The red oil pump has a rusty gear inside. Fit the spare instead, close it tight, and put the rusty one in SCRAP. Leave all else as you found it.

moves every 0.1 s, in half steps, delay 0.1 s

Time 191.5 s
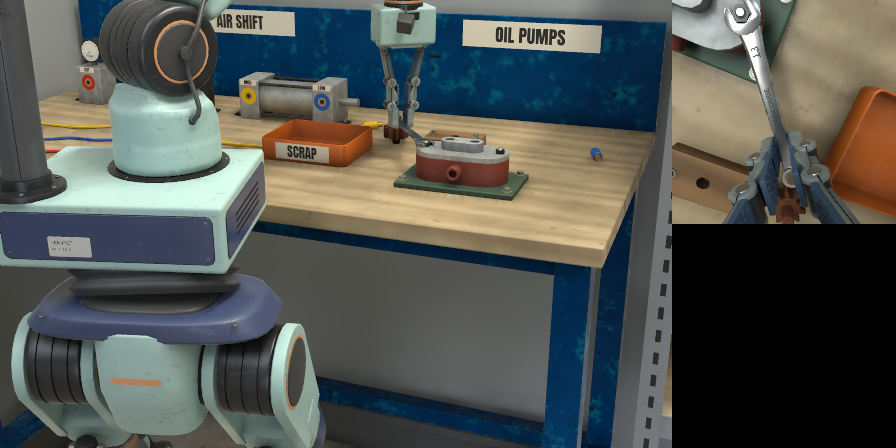C521 R531599639498600499401498483012e496485575

R558500503503538495500
R558500498503538495500
R559500495503538495500
R560500491502540496500
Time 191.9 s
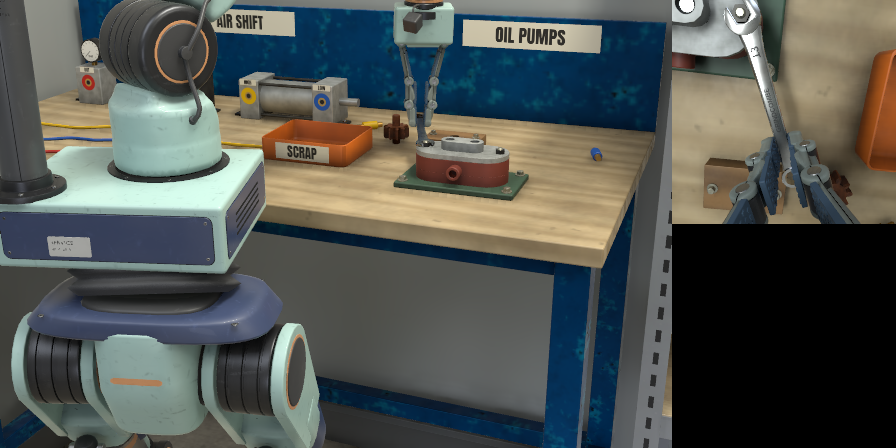C521 R539599640498600499401498513012e498488576

R561500485500540494500
R560500481500540494500
R559500476500540494500
R558500472500540494500
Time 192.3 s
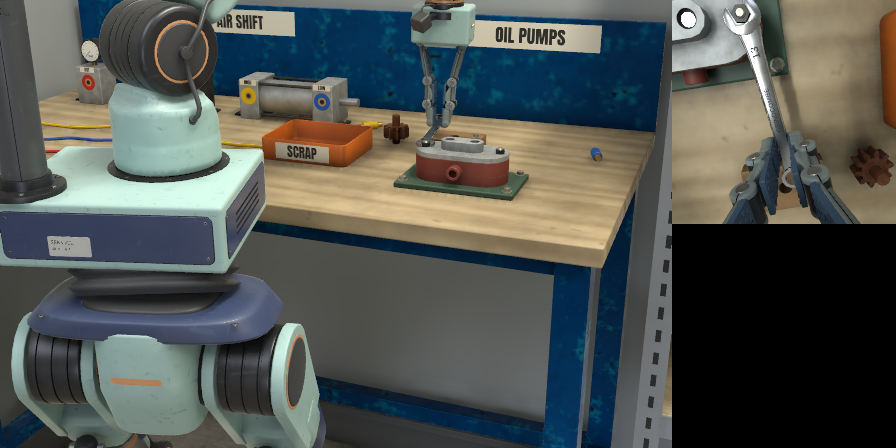C521 R547599638497600500408497539012e500490577

R557500468499540493500
R557500462499542493500
R554500459498544494500
R550500454498542494500
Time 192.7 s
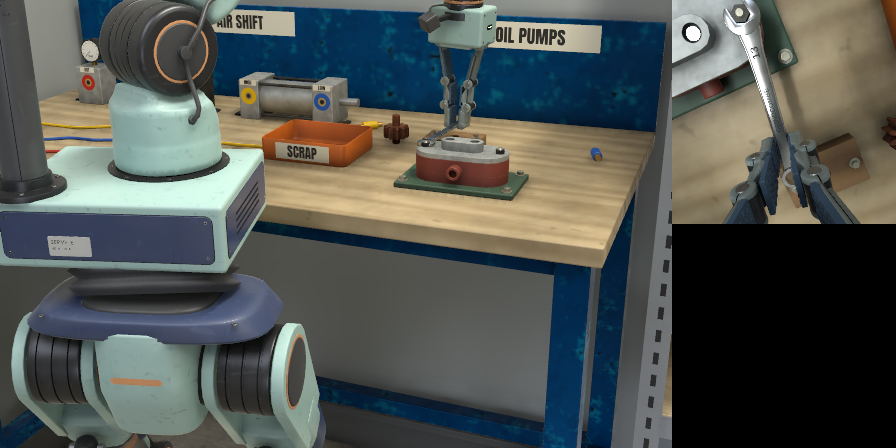C521 R554599634498600501422497562012e502491576

R548500451496542495500
R542502454496536495500
R535502457496528495500
R528500465496518495500
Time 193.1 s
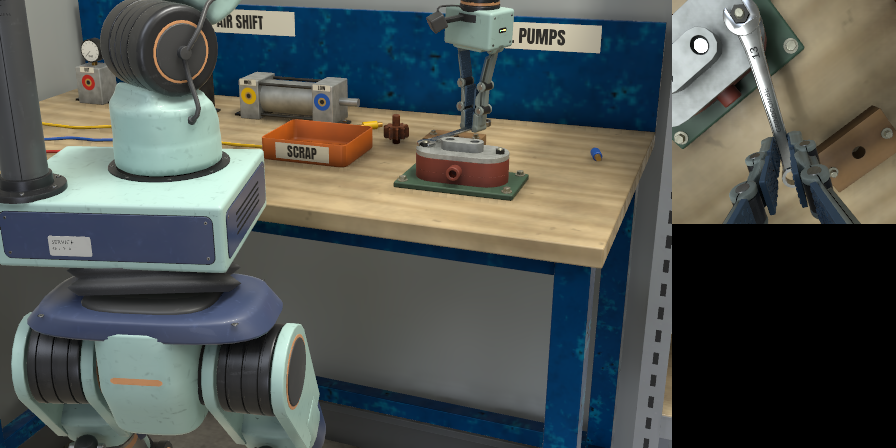C521 R559599629498600502436497577012e502490574

R524502469
hold
hold
R514502483495504497500
R506502492496498495500
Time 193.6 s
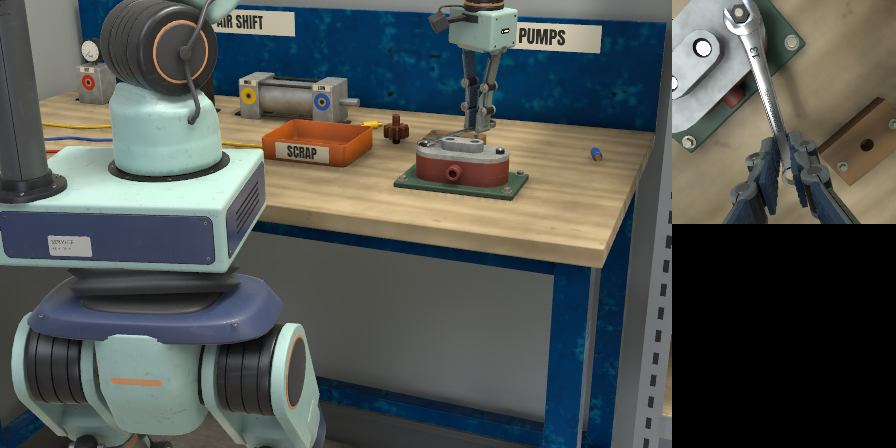C521 R559599629498600502438497578012e502490575

R500500500496494495500
R495500507497492497500
R498502510
R502500512499496498500
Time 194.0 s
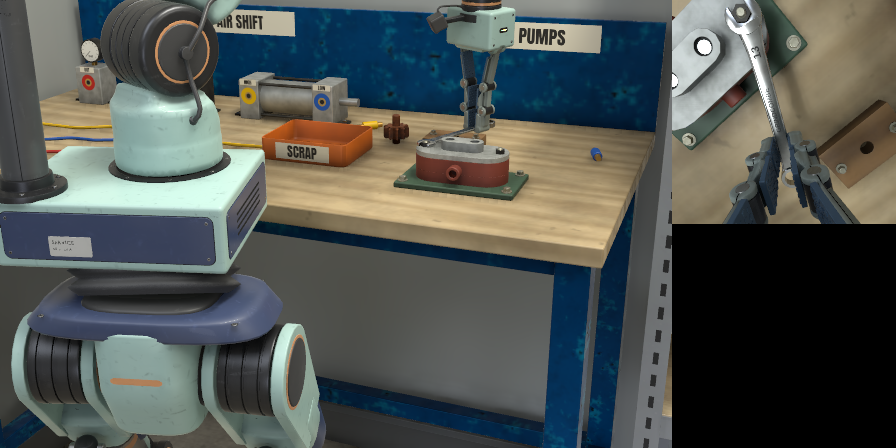C521 R559599630500600501435500576012e501491576

R506500513
R509498513
R508494512
R505486509
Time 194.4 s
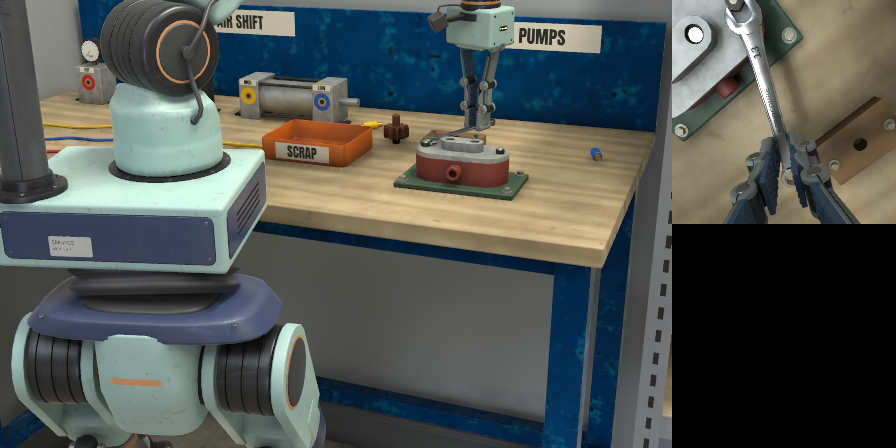C521 R560599633501600500434500575012e502493578

R502478506
R504472502501496502500
R517472496501482502500
R533474493500466500500
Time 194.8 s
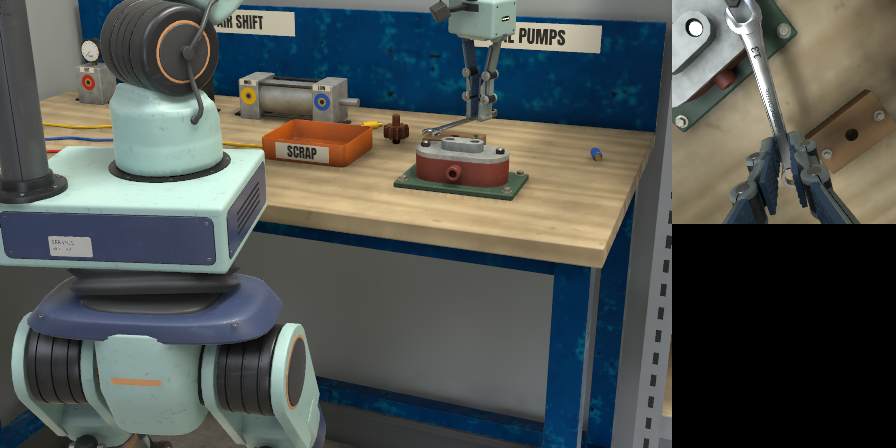C521 R562593634500600501429500571012e503492577

R545488488498456501500
R555500487500452500500
R548516488500458500500
R530524493500470500500
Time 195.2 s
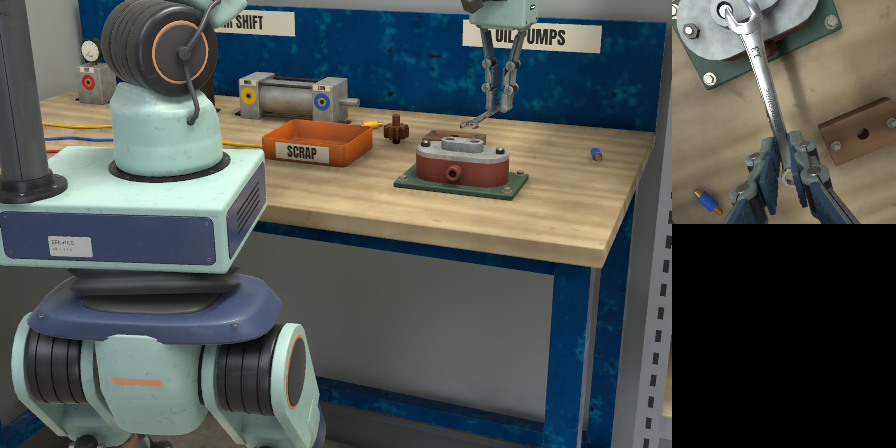C521 R572592631500600500412500547012e510499575

R516526497500484497500
R504522499
R499514498
hold
